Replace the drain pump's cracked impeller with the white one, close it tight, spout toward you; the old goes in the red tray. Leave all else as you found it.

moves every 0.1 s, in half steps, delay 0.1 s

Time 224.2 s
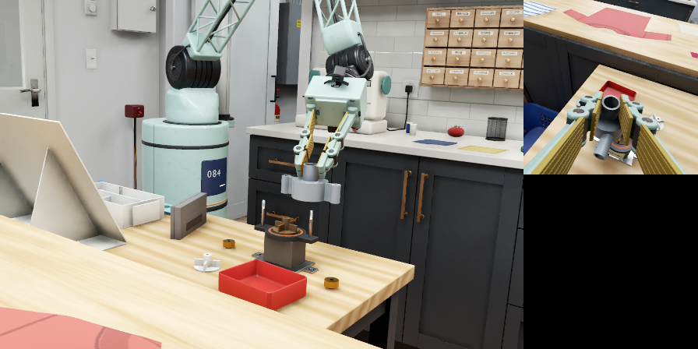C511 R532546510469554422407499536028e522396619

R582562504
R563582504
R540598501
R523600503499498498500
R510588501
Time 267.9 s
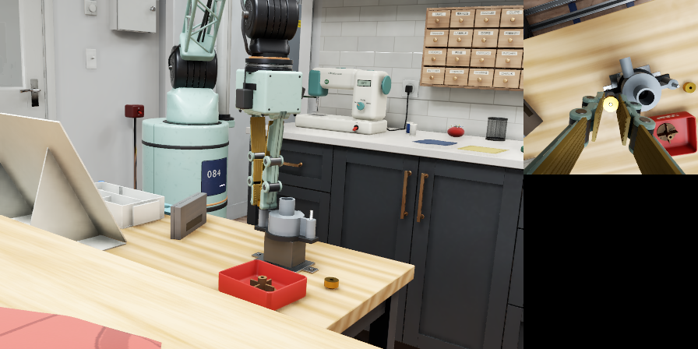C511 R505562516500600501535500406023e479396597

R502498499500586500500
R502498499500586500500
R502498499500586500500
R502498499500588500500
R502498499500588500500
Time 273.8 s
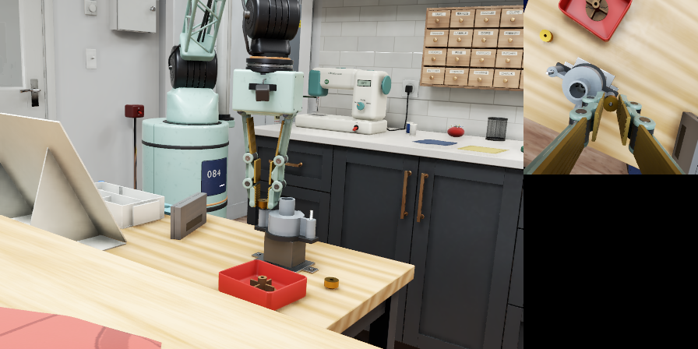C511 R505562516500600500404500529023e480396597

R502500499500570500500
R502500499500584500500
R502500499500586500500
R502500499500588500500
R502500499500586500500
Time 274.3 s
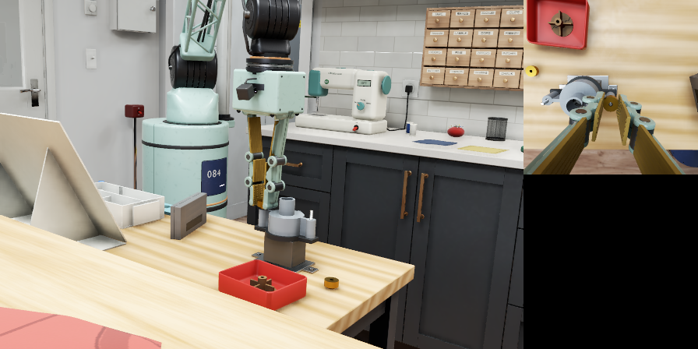C511 R505562516500600501440499580023e480396597

R502500499500586500500
R502500499500588500500
R502500499500586500500
R502500499500586500500
R502500499500586500500
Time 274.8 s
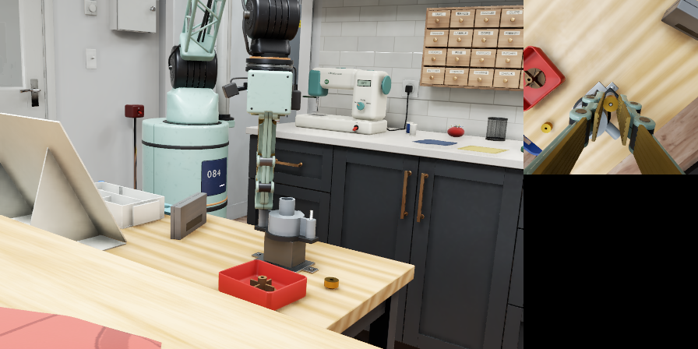C511 R505562516500600501505499600023e480396597

R502500499500586500500
R502500499500588500500
R502500499500588500500
R502500499498586501500
R502500499498586501500
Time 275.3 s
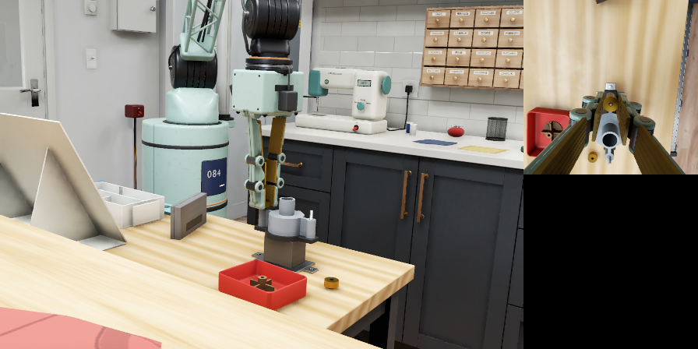C511 R505562516500600501579500561023e480396597

R502500499500586500500
R502500499499586498500
R502500499499586498500
R502500499500588500500
R502500499500588500500
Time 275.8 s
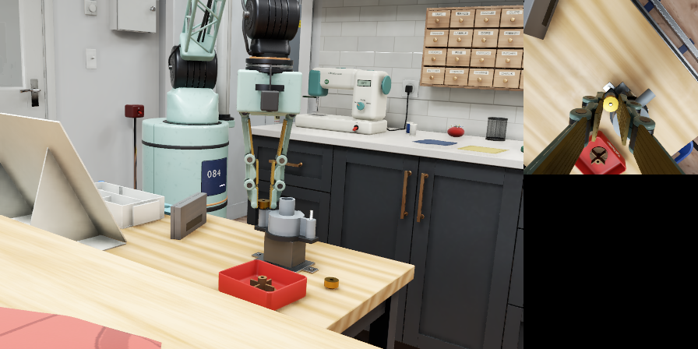C511 R505562516500600501599500488023e480396597

R502500499500586500500
R502500499500586500500
R502500499499586498500
R502500499500588500500
R502500499500586500500
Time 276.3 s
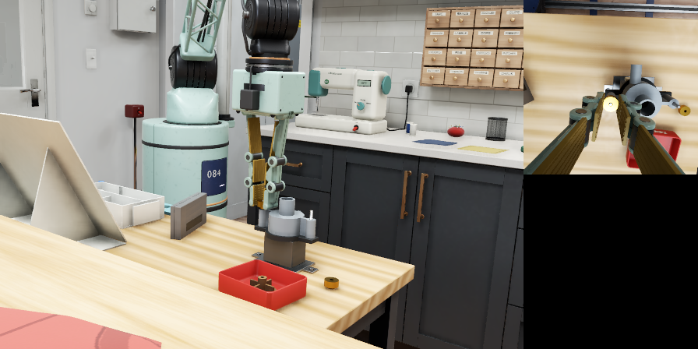C511 R505563516500600501568501427023e480396597

R502500499497586499500
R502500499498586501500
R502500499500586500500
R502500499499586498500
R502500499499586498500
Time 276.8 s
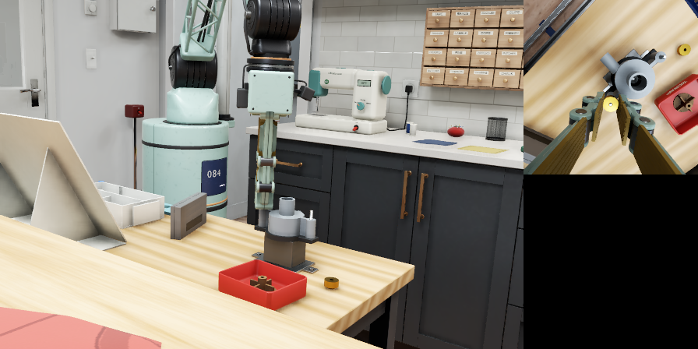C511 R505563516499600501489501401023e480396597

R502500499499584498500
R502500499499584498500
R502500499499586498500
R502500499497582499510
R502500499497556499507
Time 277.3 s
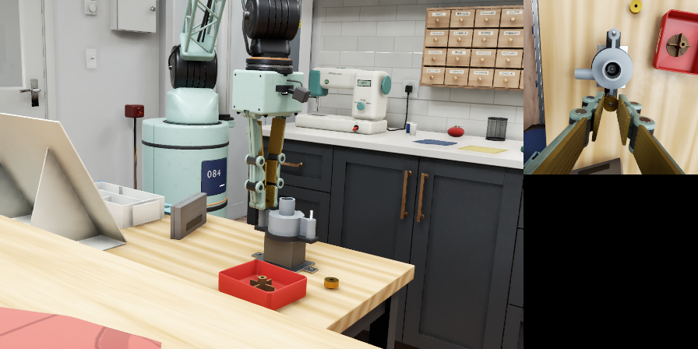C511 R505563516500600501423500437023e480396597

R502500499499528498500
R500500500500510500500
hold
hold
hold
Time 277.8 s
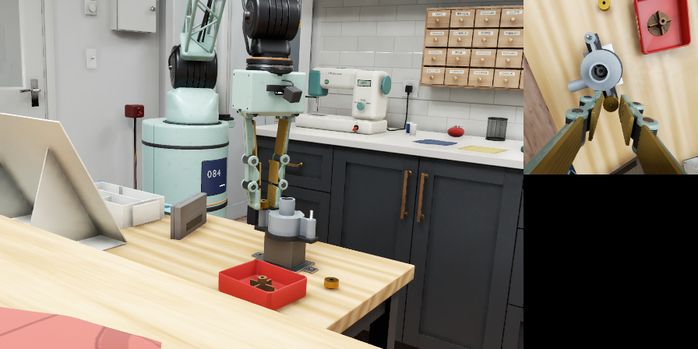C511 R505563516500600500412500453030e480396597

hold
hold
R500500500500464500500
R500500500500430500500
R500500500500416500500
R500500500500416500500
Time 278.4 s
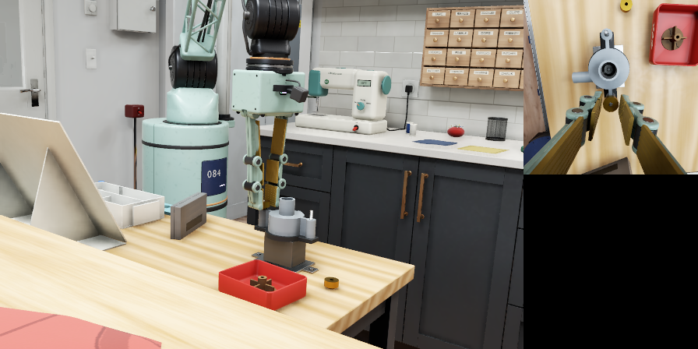C511 R505563516500600500437500422030e480396597

R500500500500416500500
R500500500500414500500
R500500500500414500500
R500500500500416500500
R500500500500416500500
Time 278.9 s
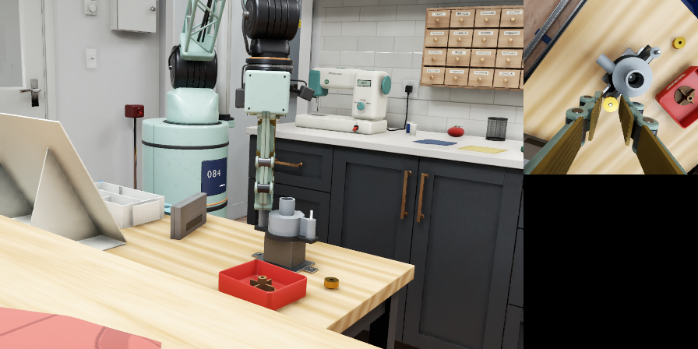C511 R505563516500600500510500400030e480396597

R500500500500416500500
R500500500501414502500
R500500500501416502500
R502500499500416500500
R500500500500416500500
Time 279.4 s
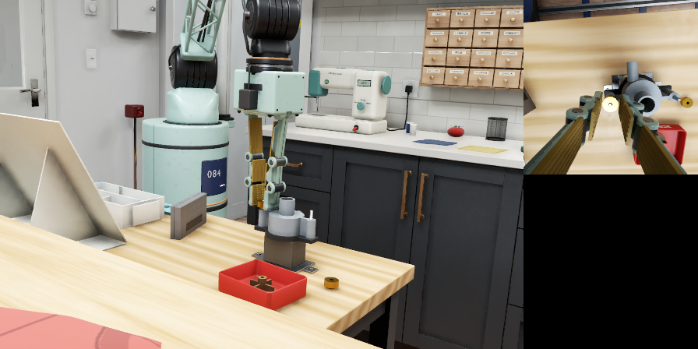C511 R505563516500600500577500436030e480396597

R500500500500416500500
R500500500500416500500
R500500500500416500500
R500500500500416500500
R500500500500414500500
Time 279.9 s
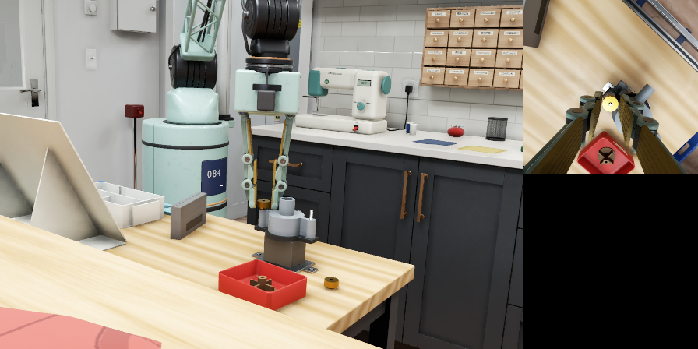C511 R505563516500600500600500508030e480396597

R500500500500414500500
R500500500501416502500
R500500500501416502500
R500500500500416500500
R500500500500416500500
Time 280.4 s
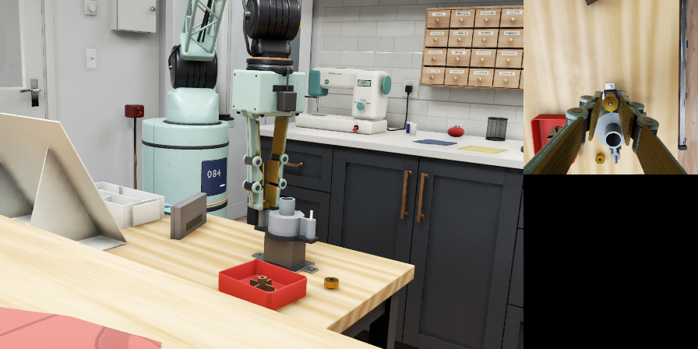C511 R505563516500600501565500576030e480396597

R500500500500416500500
R500500500500414500500
R500500500500414500500
R500500500500416500500
R500500500500416500500
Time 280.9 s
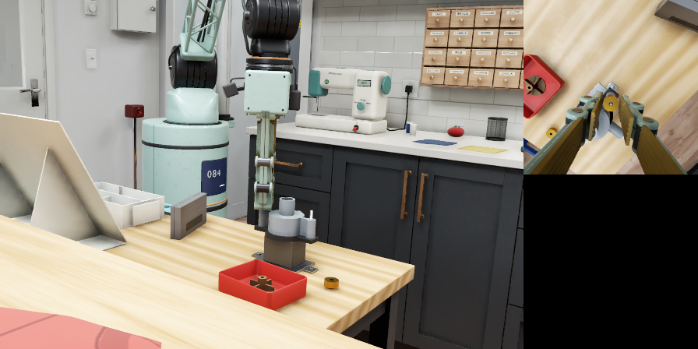C511 R505563516500600500493500600030e480396597

R500500500500416500500
R500500500500416500500
R500500500500416500500
R500500500500414500500
R500500500500414500500
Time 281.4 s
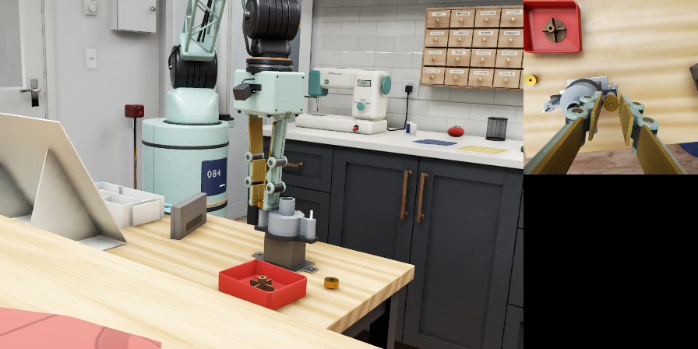C511 R505562516500600500425500566030e480396597

R500500500500420500470
R500500500500446500500
R500500500500474500500
R502500499500492500500
hold
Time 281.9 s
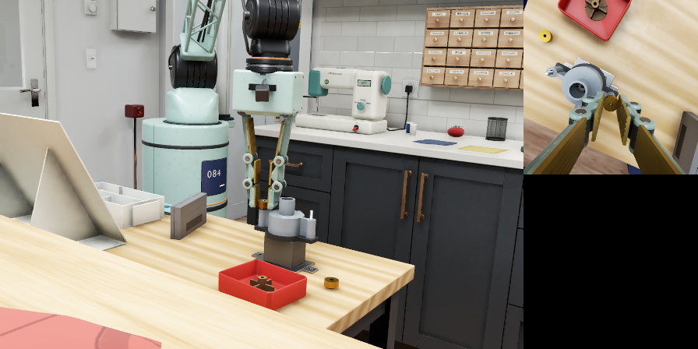C511 R505563516500600500404500529023e480396597

hold
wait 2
R502500499500536500500
R502500499500570500500
R502500499500586500500
R502500499500586500500
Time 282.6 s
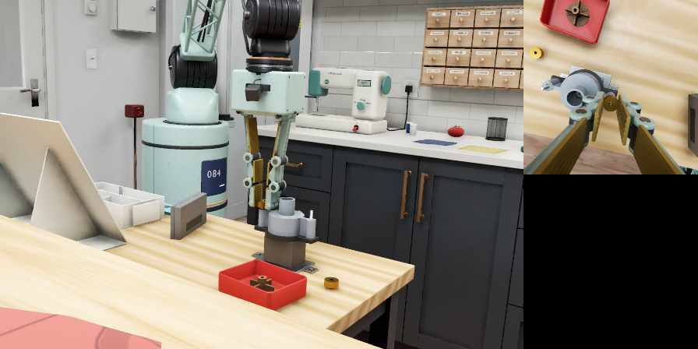C511 R505563516500600500423499563023e480396597

R502500499500586500500
R502500499500586500500
R502500499500588500500
R502500499500588500500
R502500499500586500500
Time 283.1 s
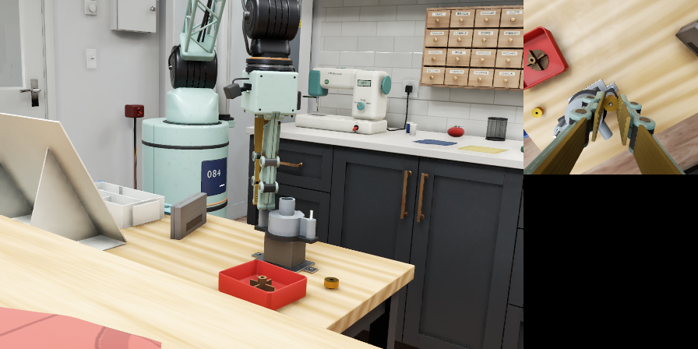C511 R505563516500600501490499599023e480396597

R502500499500586500500
R502500499500588500500
R502500499500588500500
R502500499500586500500
R502500499500586500500
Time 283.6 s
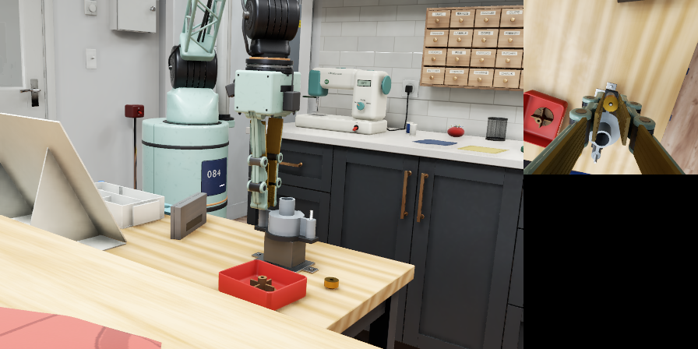C511 R505563516500600501562499578023e480396597

R502500499500586500500
R502500499500586500500
R502500499500588500500
R502500499498588501500
R502500499498586501500
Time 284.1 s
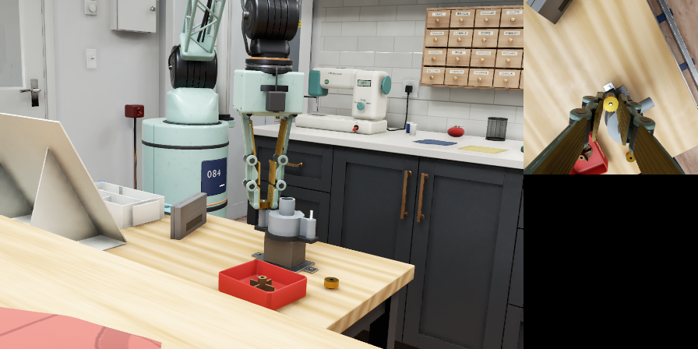C511 R505563516500600501599500512023e480396597

R502500499500586500500
R502500499500588500500
R502500499500588500500
R502500499499586498500
R502500499499586498500
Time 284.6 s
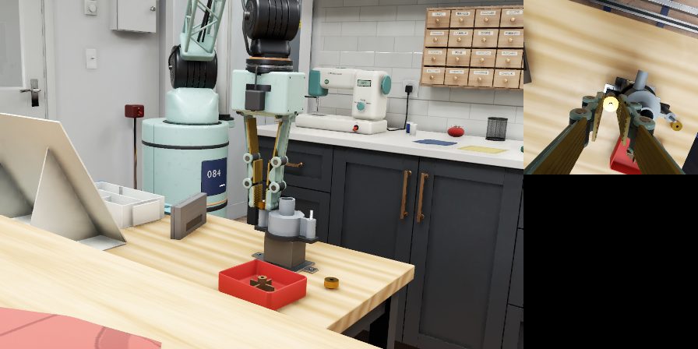C511 R505563516500600501579501439023e480396597

R502500499500588500500
R502500499499586498500
R502500499499586498500
R502500499500588500500
R502500499500586500500
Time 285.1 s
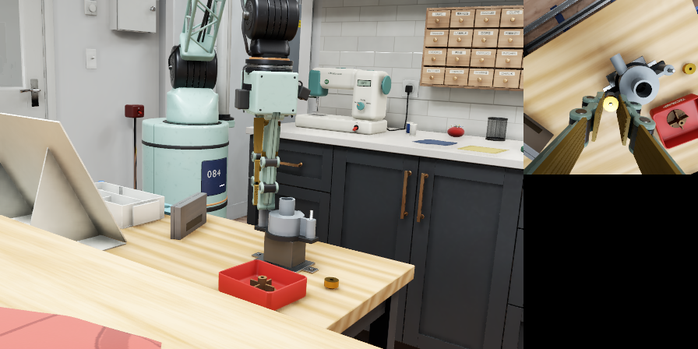C511 R505563516500600501512501401023e480396597

R502500499500586500500
R502500499500586500500
R502500499498586501500
R502500499498586501500
R502500499499586498500
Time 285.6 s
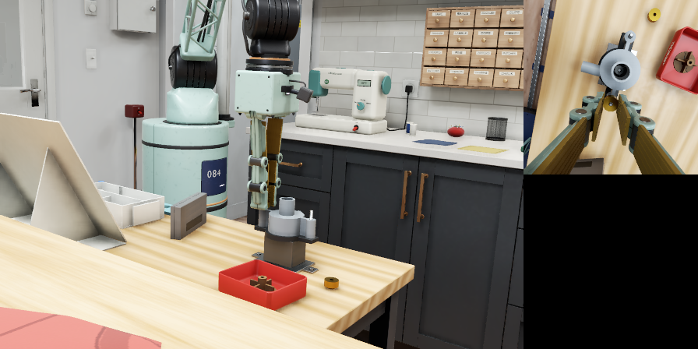C511 R505563516499600501439500421023e480396597

R502500499499582498510
R502500499499556498507
R502500499500528500500
hold
hold
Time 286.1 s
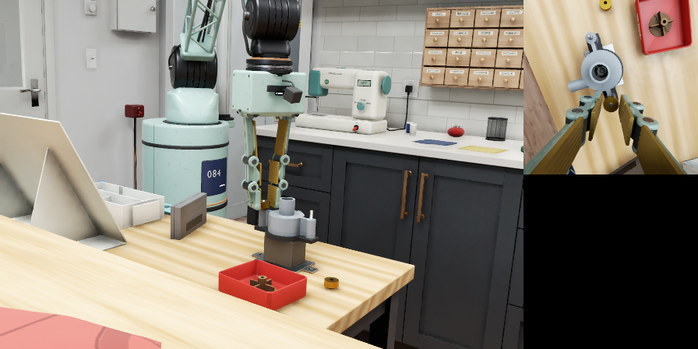C511 R505563516500600501412500453030e480396596

hold
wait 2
R500500500500466500500
R500500500500432500500
R500500500500416500500
R500500500500416500500
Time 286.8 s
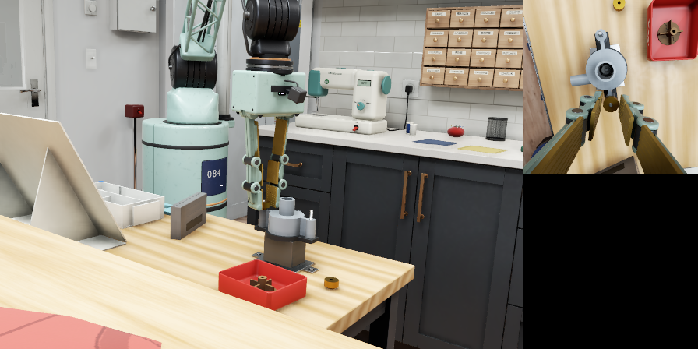C511 R505563516500600501431500428030e480396597

R500500500500414500500
R500500500500414500500
R500500500500416500500
R500500500500416500500
R500500500500416500500
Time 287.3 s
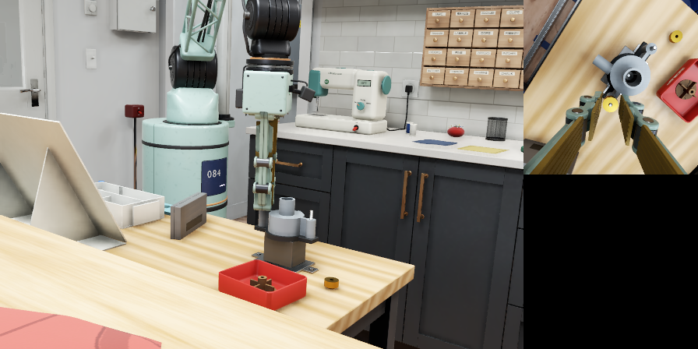C511 R505563516500600500501500400030e480396597

R500500500500416500500
R500500500500416500500
R500500500500416500500
R500500500500416500500
R500500500500416500500
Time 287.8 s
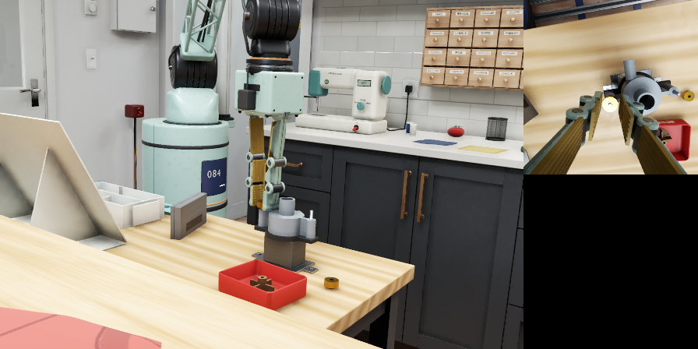C511 R505563516500600500565500424030e480396597

R500500500500416500500
R500500500500416500500
R500500500500414500500
R500500500501414502500
R500500500501416502500
